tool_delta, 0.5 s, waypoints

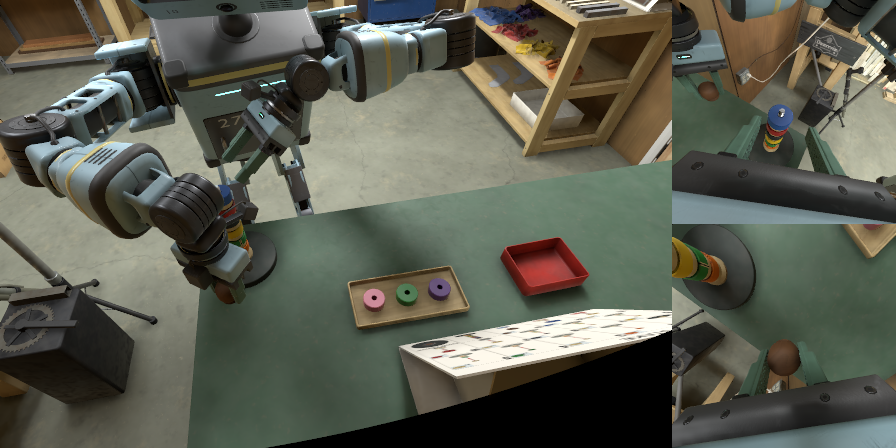R -206 548 337, 0 100 1, 90 1 -44, 38. L -205 443 546, -68 61 -40, -51 0 86, 62. Camera 709, -2 75 66, 100 3 0

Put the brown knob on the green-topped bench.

R455536574500500566490 L500500500
